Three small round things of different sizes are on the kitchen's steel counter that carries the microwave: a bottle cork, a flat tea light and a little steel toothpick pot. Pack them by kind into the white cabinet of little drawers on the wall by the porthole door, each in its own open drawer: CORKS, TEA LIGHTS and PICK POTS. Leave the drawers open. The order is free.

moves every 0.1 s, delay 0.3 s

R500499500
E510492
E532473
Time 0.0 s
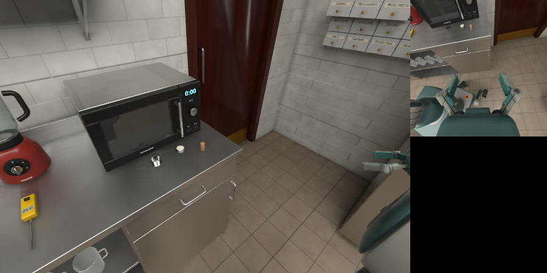C537 R592576326445553565581513558070 E488537

E555453
E565445
E553455
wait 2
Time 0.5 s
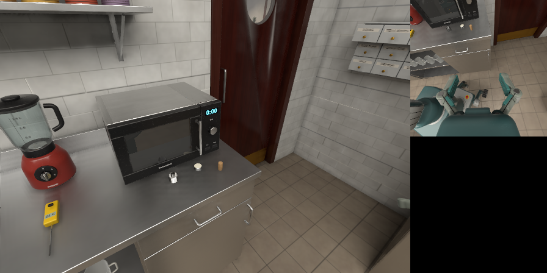C529 R605579311455553572588513545070 E496530

hold
hold
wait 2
R499499500
R498499503501499499500
R496501508501497497500
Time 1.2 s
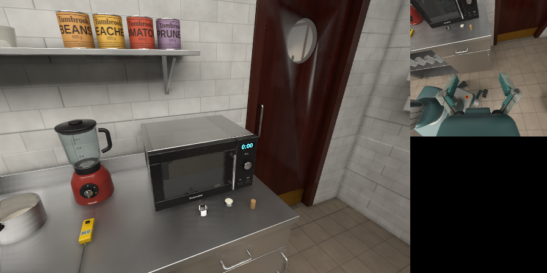C522 R617582294466553578594513532070 E505523

R492503516502494495500
R488505523502492493500
R483508532502491493500
R478509538501492495500
R474511541500493497500
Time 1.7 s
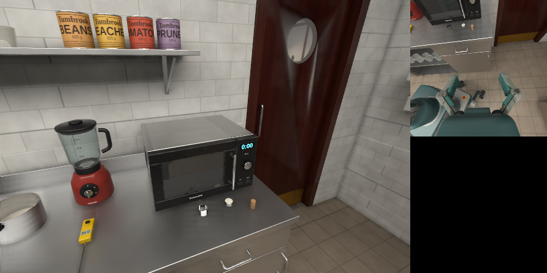C522 R614583299464553577592507538070 E505523

R471511541500493498500
R467512541500493499500
R464512540499494499500
R462512537499495499500
R461512534499495499500
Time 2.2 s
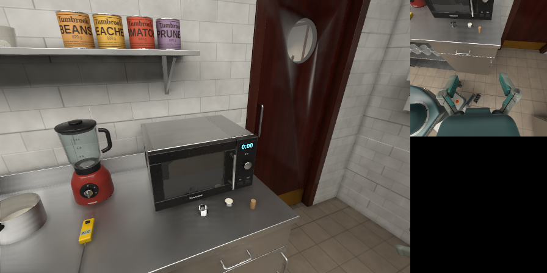C522 R603589318458555572586500551070 E505523

R460512532499494499500
R457512531499494500500
R455513528499495500500
R455513525499496499500
R454513523499496499500
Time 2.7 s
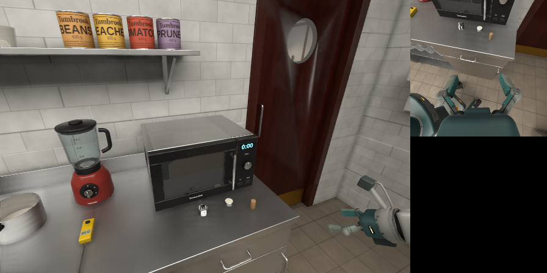C522 R582596339451558565580500560070 E505523

R452513521499496499500
R451514518499496499500
R450515517499496499500
R452515517
R453516517499499499500
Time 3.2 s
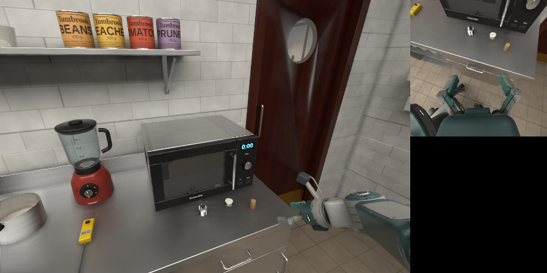C522 R557605353447561559574500567070 E505523

R454518521498499499500
R457518524499500499500
R461518528499502499500
R464518532499504499500
R466520536499505499500
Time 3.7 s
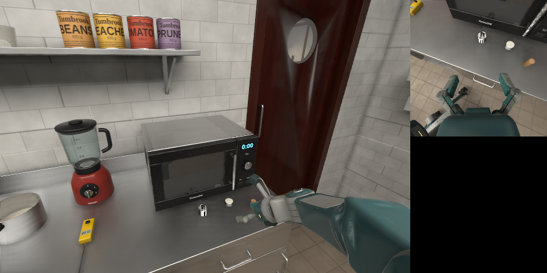C522 R528616365446564554571500571070 E505523

R469519537498506499500
R475518535498507499500
R481515530499507499500
R488510521500505500500
R493505514500504500500
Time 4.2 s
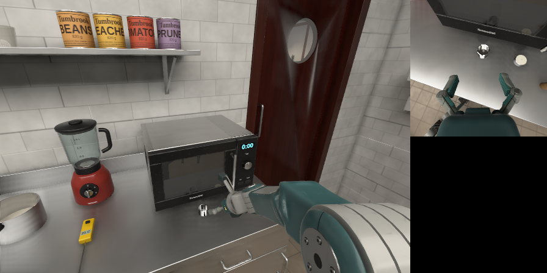C522 R510626382451567556575500566070 E505523

R499500507
R501499501
hold
R501498499
hold
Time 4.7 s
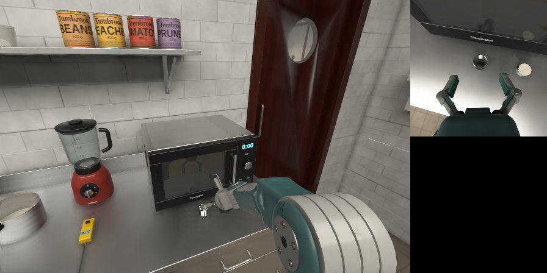C522 R504631392457569558580500560070 E505523

hold
R501498499
R502497498
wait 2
R501498499
hold
R500500500
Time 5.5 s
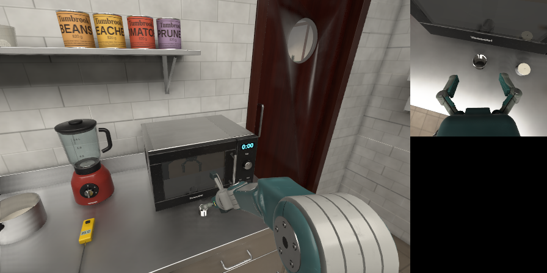C522 R504631392457568559580500559070 E505523

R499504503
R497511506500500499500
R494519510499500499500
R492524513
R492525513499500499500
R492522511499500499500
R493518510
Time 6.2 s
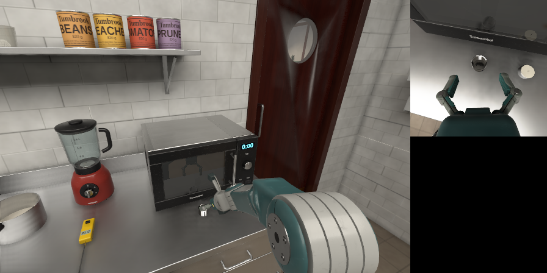C522 R502637395457569558580500560070 E505523

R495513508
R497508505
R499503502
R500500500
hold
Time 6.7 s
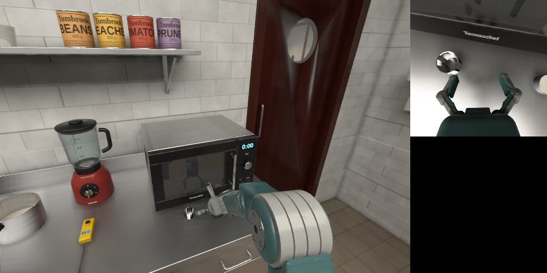C522 R498649402458571557580500560070 E505523

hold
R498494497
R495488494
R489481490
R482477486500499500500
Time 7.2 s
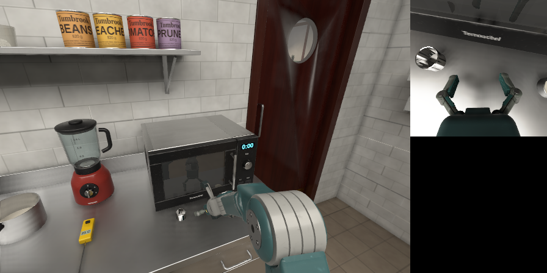C522 R497650403458571557580500559070 E505523

R476481483501497501500
R473486481501495501500
R474493483501495501500
R475501487500496500500
R481509497
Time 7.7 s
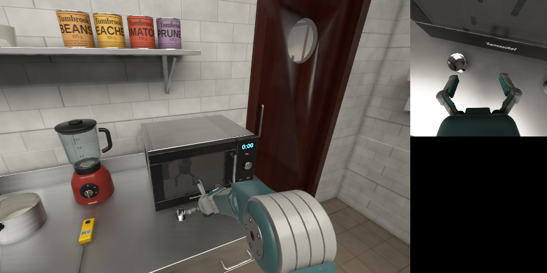C522 R488641396456570556579500562070 E505523

R487516505499499499500
R491518508
R493514508
R495510505
R497505503500500500500
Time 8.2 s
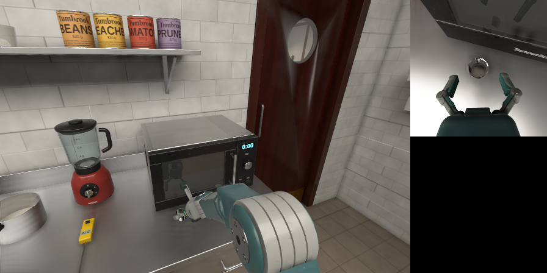C522 R477646394454571554575500566070 E505523

R500501501
hold
hold
hold
R501497499500500500463
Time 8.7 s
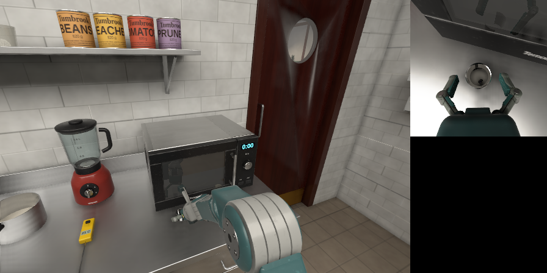C522 R474650397454571553575500566070 E505523

hold
R500497499
hold
hold
R501498499
R501495499
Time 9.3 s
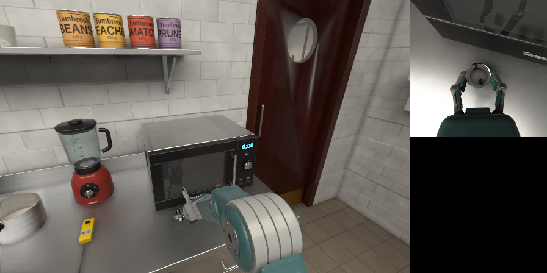C522 R474650397454571553575500566041 E505523

R502490499
R503482497501500501490
R505473494
R508464490501500502500
R512458487502500502500
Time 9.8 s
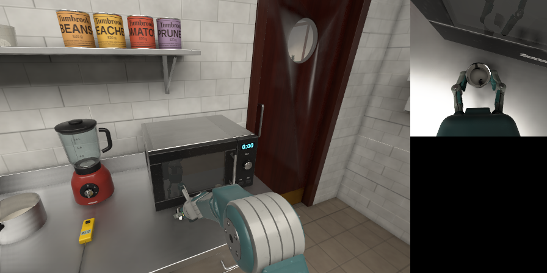C522 R475647397454571553575500566039 E505523

R516455483502500502500
R519454479502499502500
R522455477
R523456475500499501500
R523456473500499501500
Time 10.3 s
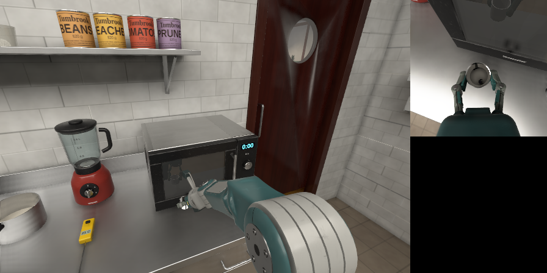C522 R480627390451567556575500566039 E505523

R523456473501498500500
R522456473
R521456473500499501500
R520456472500499501500
R520455472
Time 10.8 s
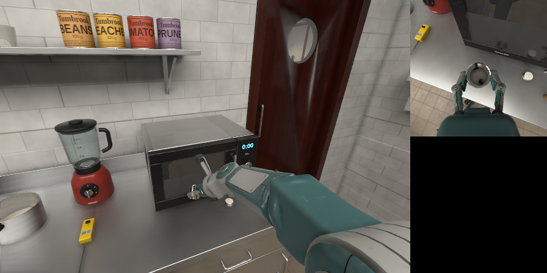C522 R492603376449566556574500568039 E505523

R520454475500499500500
R519453478501499501500
R519452483
R519450488
R519448492500499501500
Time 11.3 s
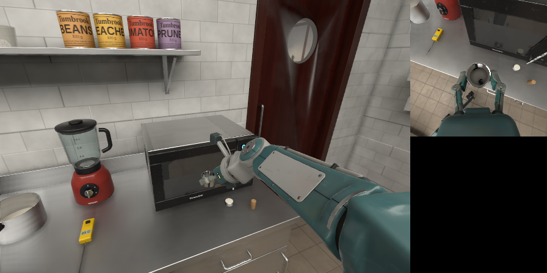C522 R503579362448565556573500568039 E505523

R519448494501499501500
R520448493
R520450490501500501500
R520450486501501501500
R519451482
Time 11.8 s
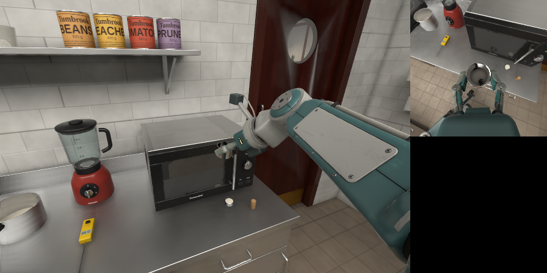C522 R513552357446563556572500569039 E505523

R518453477501501501500
R517456473501501501500
R514459468501502500500
R511462463500502500500
R508465460500502501500
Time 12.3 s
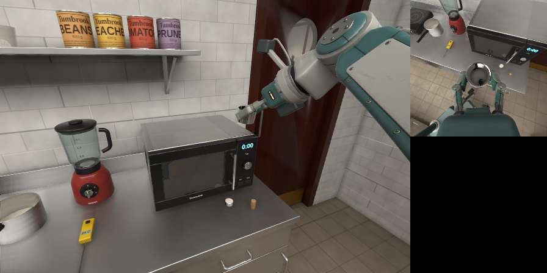C522 R523526347446562558574500568039 E505523

R507466457501502501500
R505467455501502500500
R502469455500503500500
R500473460500503501500
R500478467500502501500
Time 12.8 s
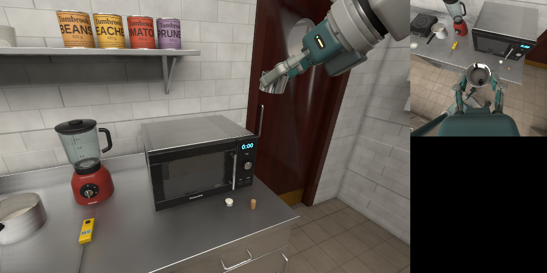C522 R528507326449560561576500565039 E505523

R500484475500501500500
R500491485500501500500
R500496494
R500498498
hold
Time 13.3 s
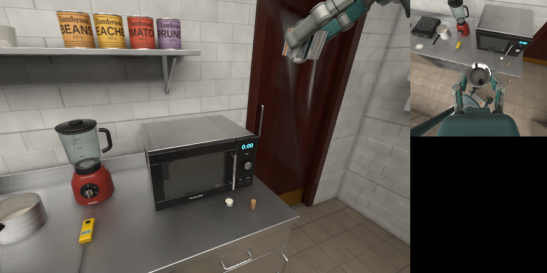C522 R528495308451560563579500561039 E505523

hold
hold
hold
R502499500
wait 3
R501498500 B501498500
B503493498
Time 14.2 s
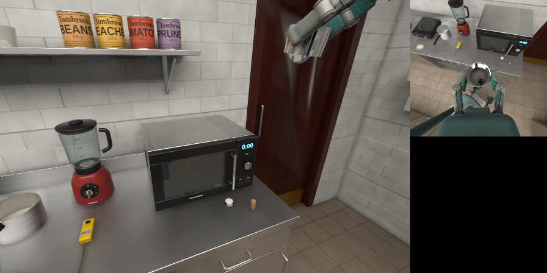C522 R527495307451560563579500561039 E505523

B506484496
B509475494
B512467492
B514460489
B516455488
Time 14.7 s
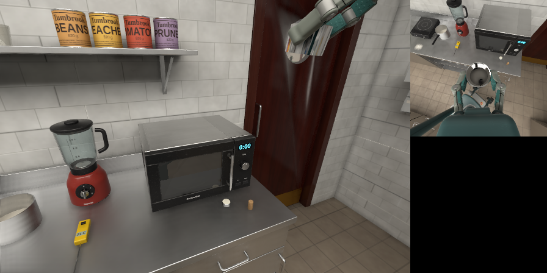C522 R528494307451560563579500561039 E505523

B518450487
B520445485
B521441484
B522438484
B523436484
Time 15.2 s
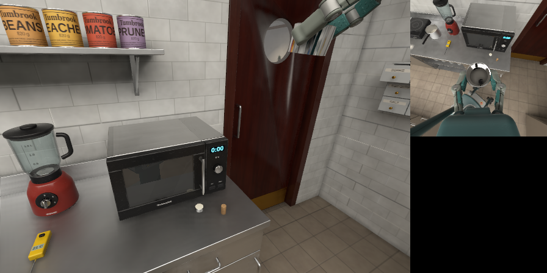C522 R529494307451560563579500561039 E505523

B524436483
B523436483
B523437483
B521440484
B520444485
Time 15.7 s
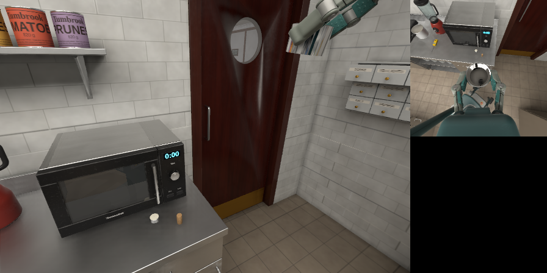C522 R528494307451560563579500561039 E505523

R500499499 B519449487
B517454488
B515460490
B512467491
B510474493
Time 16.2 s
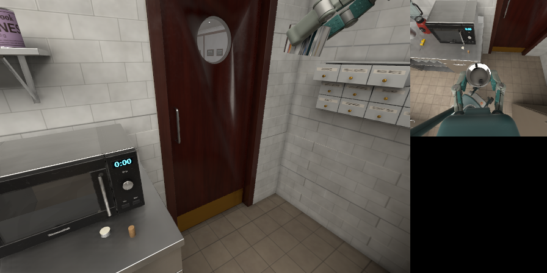C522 R527495307451560563579500561039 E505523

B507482495
B503490497
B501497499
B504501498
B509502495
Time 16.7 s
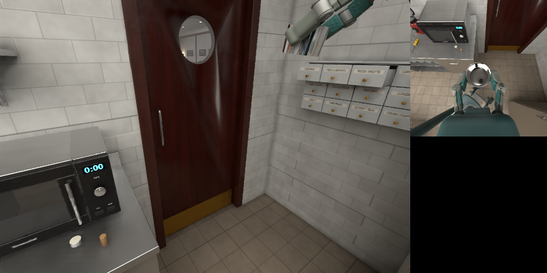C522 R527495307451560563579500561039 E505523

B514501492
B518501489
B523502486
B528502483
B532503480
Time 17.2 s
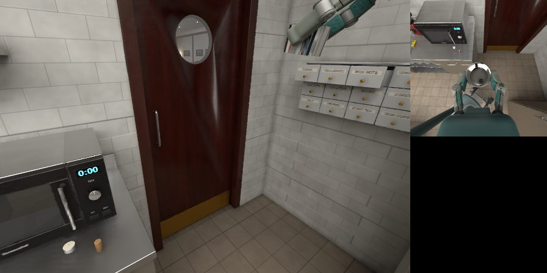C522 R527495307451560563579500561039 E505523

B536504478
B540504475
B544504473
B548504470
B552505468
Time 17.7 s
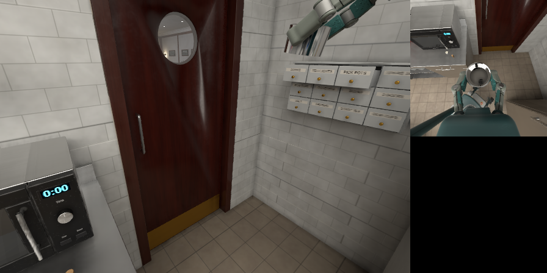C522 R527495307451560563579500561039 E505523

B556505466
B558505464
B560505462
B563505461
B565505460
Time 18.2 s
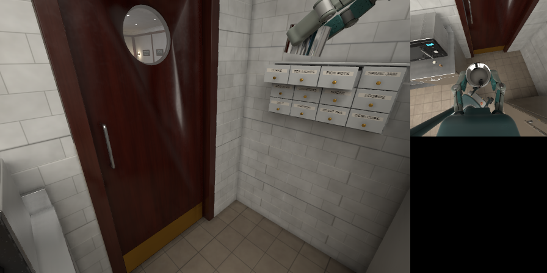C522 R527495307451560563579500561039 E505523

B569505458
B569505458
B570505457
B572506455
B573506455
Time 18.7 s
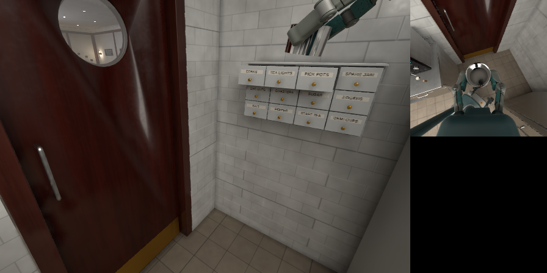C522 R528495307451560563579500561039 E505523

B574506454
B575505454
B573505455
B572505455
B572505455
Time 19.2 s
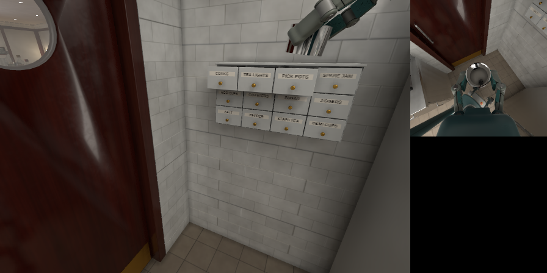C522 R528494307451560563579500561039 E505523

B572506456
B570506457
B568505458
B567505459
B564505460
